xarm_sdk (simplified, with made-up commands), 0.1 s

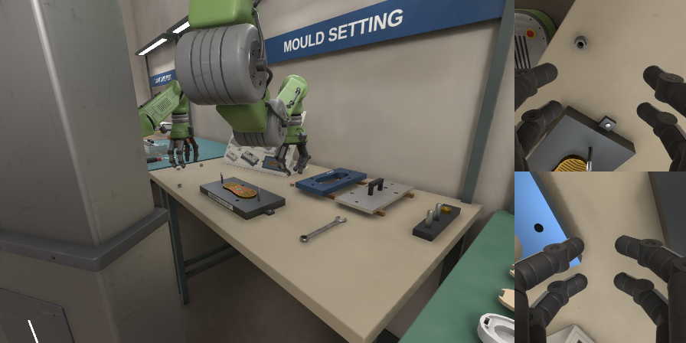R 473 -221 91, 0 0 -100, -55 84 0, 25, tips 18 -20 146, 18 20 146, -18 20 147, -18 -20 146. L 481 199 100, 0 -1 -100, 100 2 0, 70, tips 18 43 147, 18 -43 147, -18 -43 147, -18 43 147. Base. Camera -314 -347 325, 91 29 -29, 29 -96 -3
right.set_servo_cartesian([473.0, -220.6, 91.2, -179.9, 0.0, -146.7])
right.set_gripper_position(166)
right.move_thumb(18.4, -20.4, 146.2)
right.move_index(18.4, 20.3, 146.0)
right.move_middle(-18.4, 19.9, 146.5)
right.move_ring(-18.4, -20.1, 146.5)
left.set_servo_cartesian([480.6, 199.3, 100.1, 179.9, 0.3, 90.9])
left.set_gripper_position(474)
left.move_thumb(18.3, 43.0, 146.8)
left.move_index(18.4, -43.4, 146.7)
left.move_middle(-18.4, -42.7, 146.6)
left.move_ring(-18.4, 42.8, 146.8)
base.move(0.0, 0.0, 0.0)

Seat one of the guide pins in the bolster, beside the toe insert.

right.set_servo_cartesian([461.9, -285.8, 92.6, -179.5, -0.1, -155.7])
right.set_gripper_position(168)
right.move_index(18.4, 20.2, 146.1)
right.move_middle(-18.4, 20.4, 146.6)
right.move_ring(-18.4, -20.3, 146.5)
left.set_servo_cartesian([480.1, 199.0, 100.3, 179.9, 0.2, 90.9])
left.move_thumb(18.3, 42.7, 146.9)
left.move_index(18.4, -43.9, 146.8)
left.move_middle(-18.4, -42.6, 146.6)
left.move_ring(-18.4, 42.1, 147.0)
base.move(-0.1, 0.0, 0.0)
